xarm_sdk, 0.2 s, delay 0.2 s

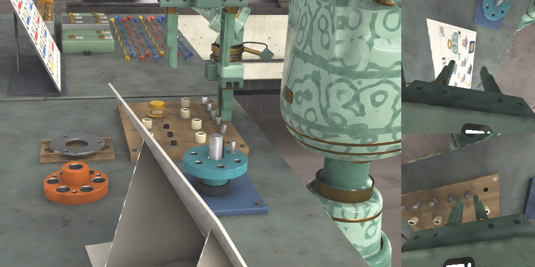R 257 -96 51, 0 1 -100, -3 100 1, 26. L 411 384 303, -1 -9 -100, -100 -1 1, 59. Base. Camera 565 1196 515, -18 -91 -36, -98 18 4
right.set_servo_cartesian([257.4, -95.9, 50.6, 179.6, 0.0, -178.4])
right.set_gripper_position(198)
left.set_servo_cartesian([411.2, 384.5, 302.8, 179.5, -5.3, -89.1])
left.set_gripper_position(458)
base.move(0.0, 0.0, 0.0)

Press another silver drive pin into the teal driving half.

right.set_servo_cartesian([256.6, -96.1, 24.8, 180.0, -0.3, -178.4])
